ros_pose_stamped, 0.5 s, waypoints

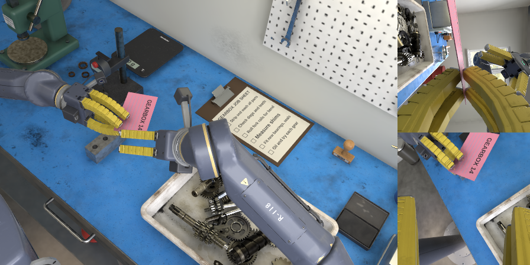R 407 -62 337, 12 70 -71, 77 -52 -37, 110. L 438 72 259, 24 -97 1, 0 1 100, 0. Camera 30 -451 1063, 50 37 -78, 66 -75 7
right_pose: {position: {x: 0.4067, y: -0.0619, z: 0.3370}, orientation: {x: -0.844, y: -0.376, z: -0.215, w: 0.317}}
right_gripper: {position: 0.1101}
left_pose: {position: {x: 0.4378, y: 0.0722, z: 0.2586}, orientation: {x: 0.700, y: 0.087, z: 0.086, w: 0.704}}
left_gripper: {position: 0.0000}

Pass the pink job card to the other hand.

right_pose: {position: {x: 0.3671, y: -0.0322, z: 0.3179}, orientation: {x: -0.787, y: -0.369, z: -0.076, w: 0.488}}
